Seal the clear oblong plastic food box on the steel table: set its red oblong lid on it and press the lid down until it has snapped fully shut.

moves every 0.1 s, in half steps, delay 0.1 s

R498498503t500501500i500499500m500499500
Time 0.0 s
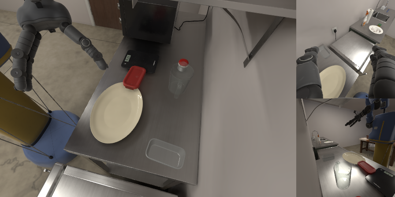C557 R452575316533556423409496458152t500408677i515590678m485590678e366449333

R502504511504502501500t500509500i500491500m500491500
R507516525510504500500t500512500i500488500m500488500
R514530536517508500500t500511499i500489499m500489499
R519542547524510500500t500508499i500490499m500490499
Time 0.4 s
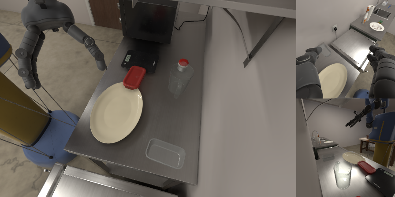C557 R453577319531559426408498460138t500419677i515579679m485579679e367449332

R523548558530512502500t500506500i500490500m500490500
R526554561533512501500t500506500i500495500m500495500
R526556561533512501500t500506500i500496500m500496500e547536457
R525558563533512501500t500503502i500493501m500493501e545538456
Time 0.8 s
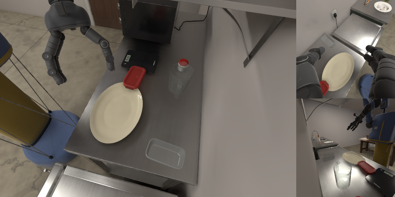C557 R458589331524575438405504469119t500428677i515570678m485570678e375455325

R525556563534512499500t500499500i500498500m500498500e547544450
R525558563536514501500t500501500i500498500m500498500e550550442
R526558561536512501500t500513500i500491500m500491500e549552439
R526560561536512501500t500502500i500502500m500502500e549558439
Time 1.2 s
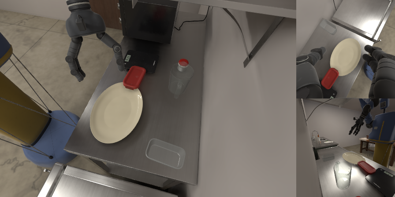C557 R463602344517588455402510481113t500430677i515565678m485565678e385464316

R524560560536512501500t500498499e549562436
R524562560536512501500t500495499e547566435
R524562560536512501500
R522564559536512501500
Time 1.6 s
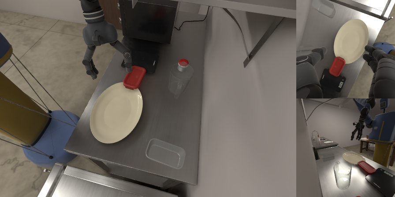C557 R469616358513596477401512493113t500431677i515567678m485567678e395476305

R524562560536514498500
R522564559536514498500
R522566559536512501500
R523566555536512501500e535592439
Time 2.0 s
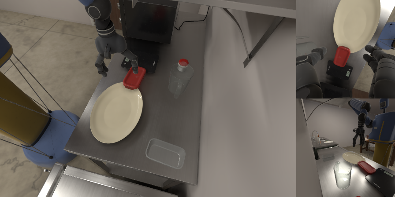C557 R474630370511599500401511506114t500431677i515567678m485567678e404492293

R523566555536512498500e531594441
R522568556537514499500e531604441
R520570555536514501500
R521570554534514499500
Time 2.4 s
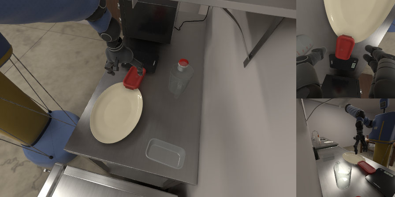C557 R480646384511596526402506520114t500431677i515567678m485567678e412516280

R518568551534512499500
R517562546533512498500
R514552536527510497500
R508542527521508498500e504570473
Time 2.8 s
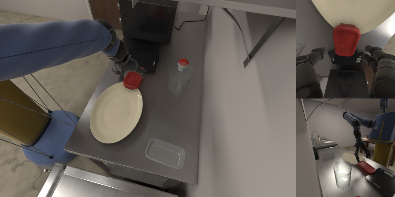C557 R483658393513589543404500528114t500431677i515567678m485568678e415533273

R504524519514504497500e503550485
R499510512e501528491
R498500506503500499500e501514496
Re499506497
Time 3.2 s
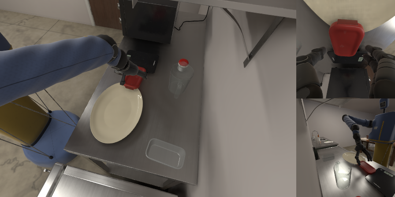C557 R484663396515585550405499531114t500431677i515568678m485568678e416543270

hold
hold
hold
hold
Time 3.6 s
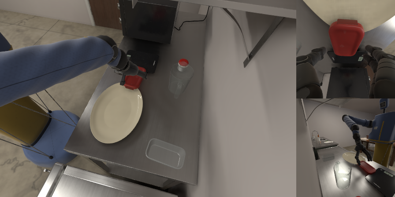C557 R484663396515585550405498531114t500431677i515567678m485568678e416543270

R497496505
hold
hold
hold
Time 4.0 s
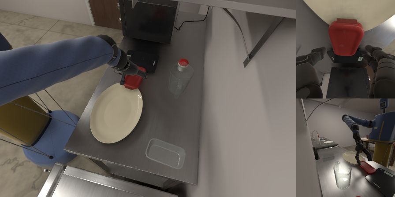C557 R484663397515585550405498531114t500431677i515568678m485568678e416543270

R502510511501500498500t500502500
R505524521t500505500i500498500m500498500
R504534522t500501500
R506534516t500502500i500499500m500499500
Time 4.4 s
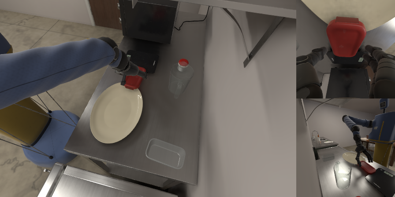C557 R485666399515585551405499530110t500434677i515567678m485567678e417545271

R502530508t500505500i500497500m500497500
R499520504t500508500i500495500m500495500
R496510502501500498500t500497500i500500499m500500499
Ri500502500m500502500
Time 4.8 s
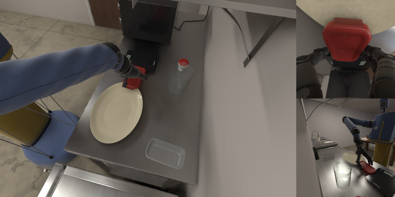C557 R486672400515585551405499531101t500439677i515563678m485563678e418550274

R499498502
Rt500503500i500495500m500495500
Rt500513500i500488500m500488500
Rt500513500i500488500m500488500
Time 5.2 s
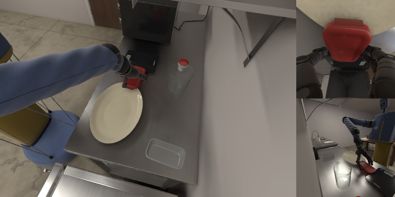C557 R486672400516584551405499531104t500436677i515562678m485562678e418551273

Ri500490500m500490500
Rt500496500i500499500m500499500
Rt500500501i500497500m500497500
Rt500505500i500495500m500496500
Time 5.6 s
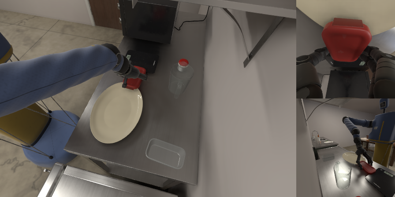C557 R486672400516584551405499531095t500439677i515557678m485557678e418551273

Rt500507500i500496500
Rt500509500i500493500m500493500
Ri500492500
hold
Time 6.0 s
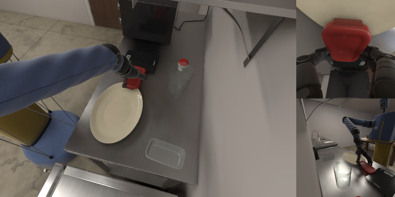C557 R486672400516584551405499531093t500440677i515556678m485556678e418551273

Rm500493500
hold
R499496502
R500484500
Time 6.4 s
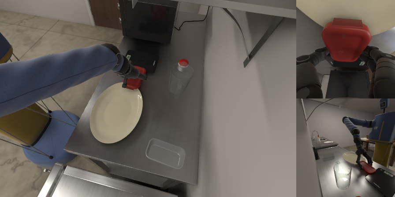C557 R486672400516584551405499531093t500440677i515556678m485556678e418551273

R499468497500502500500e496482495
R501454488500506500500e492472487
R503448478500512500500e487470476
R508450464500524500500
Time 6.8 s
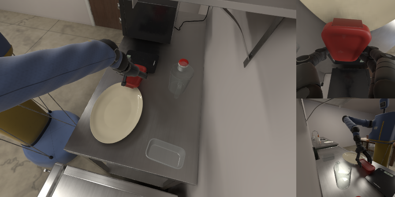C557 R486666398517584551406499534093t500440677i515556678m485556678e417547271

R510456454501532498500
R514466444501536498500
R518472442501538498500
R520480443500538500500e483490469
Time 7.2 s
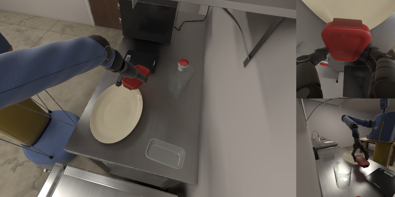C557 R490657385531584545418499558093t500440677i515556678m485555678e411542260

R521484442498536499500
R523488443499536497500
R524490441499538497500
R525492439499538497500
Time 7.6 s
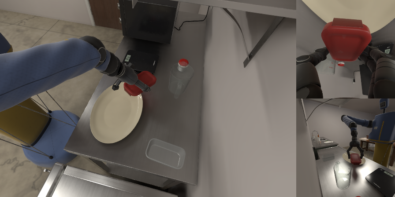C557 R495655374542583537434500576093t500440677i515556678m485555678e409540256

R526494441498536499500
R528496442498536499500e498500496
R530496446499538497500e500498500
R530496446499538497500e502504501
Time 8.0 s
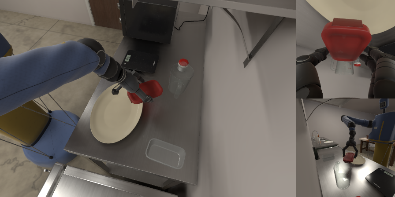C557 R502654360551583524457500590093t500440677i515556678m485555678e407541252

R531496444499538497500e504506505
R533498442499538497500e506506509
R533498445498538499500
R535500446498538499500
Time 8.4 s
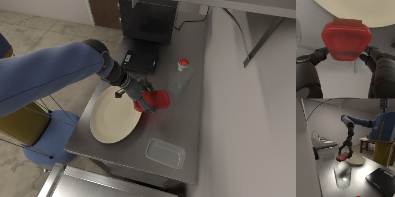C557 R509654347556582510484500599093t500440677i515556678m485555678e407541253

R538500448499538497500
R537500450499536497500
R536500452498536499500e519510532
R535500453498536499500e519510535
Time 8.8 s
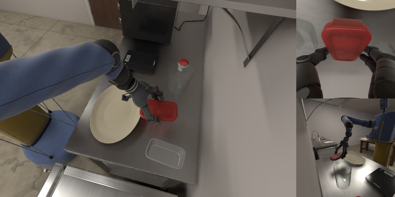C557 R517655335558582494511499599093t500440677i515556678m485555678e410543256

R533498459499532497500e517510531
R526500469499524497500e517512529
R520498478498518499500e513512524
R510498490498510499500e510512517
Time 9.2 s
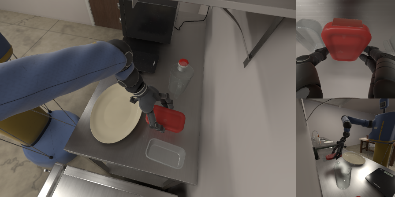C557 R525655326556581482532499595093t500440677i515556678m485555678e413544263

R501496498498504499500e506508509
Re504506505
hold
R497498501
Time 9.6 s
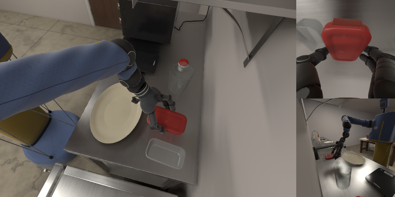C557 R525655325556581480534499594093t500440677i515556678m485555678e413544264

R497498483497500498500
R493496464495500497500
R488496443492500497500
R487498430489502495500
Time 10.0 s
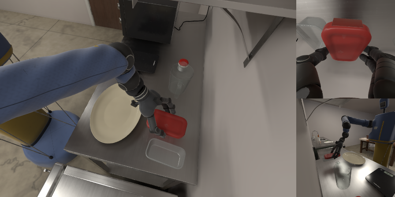C557 R524655320557580479534501594093t500440677i515556678m485555678e412544261

R487500420488502492500e480498462
R487504423490500493500e477496460
R487508430489500495500
R489512446491500496500
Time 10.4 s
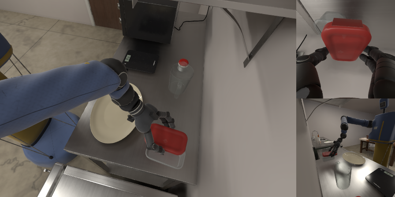C557 R522656301561574472535507593093t500440677i515556678m485555678e407543251

R493514464492500497500
R496514478
R497516491498502499500
R501514496
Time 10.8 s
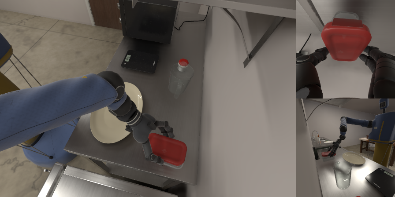C557 R521660295561573469535510593093t500440677i515556678m485555678e405544248

R507508497498500499500
R509504497
R507504497499500504500
R503504495500500510500
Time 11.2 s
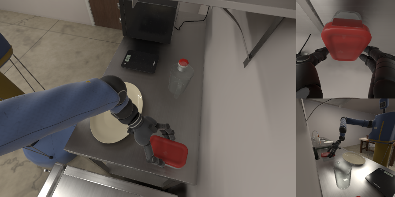C557 R523662294561572469535511593093t500440677i515556678m485555678e406546248

R500500493502500508500
R496500492504500505500
R496500492508500503500
R498500492513500502500e484506474
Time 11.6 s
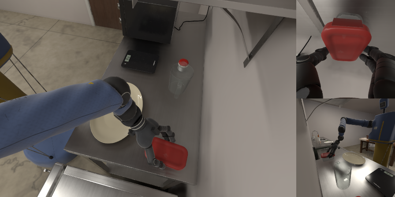C557 R523663292557576470535511593093t500440677i515556678m485555678e406547248

R499502494516500501500
R499502497516500501500
R500506500512500501500
R499506502
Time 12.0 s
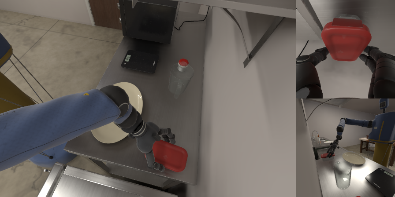C557 R523665291556580478535501594093t500440677i515556678m485555678e402548242

hold
R499498502
hold
hold
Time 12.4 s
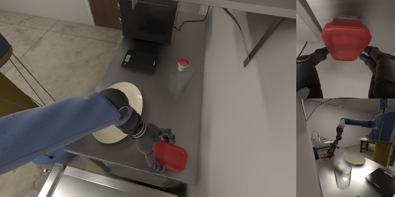C557 R523666291556580479535500594093t500440677i515556678m485555678e402549241

R499500502t500512500i500491500m500491500
R499504502t500522498i500483499m500483499
R499508502t500533495i500474497m500475497
R499512502t500533495m500474497
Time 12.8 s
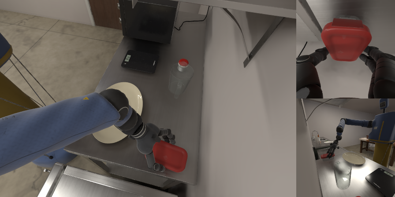C557 R523666291556580479535500594092t500441677i515555678m485555678e402549241

R498516503t500534495i500473497m500473497
R498518503
Rt500533495
hold
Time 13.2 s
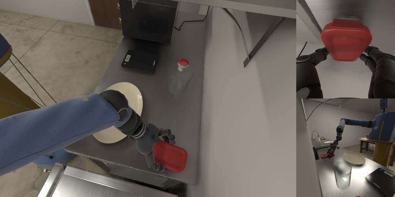C557 R523666291557580479535499594091t500442676i515555678m485555678e402550241

hold
R499506502t500527497i500477498m500477498
R497496501t500521499i500482499m500482499
R497490501t500518499i500484499m500485499
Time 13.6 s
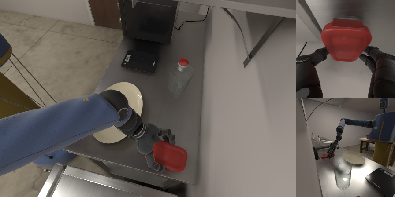C557 R524666291557580480535499594091t500441676i515555678m485555678e402550241

R498486503t500515500i500486500m500486500
R498486503t500514500i500488500m500488500
Rt500512500i500489500m500489500e504498505
Rt500512500i500490500m500490500
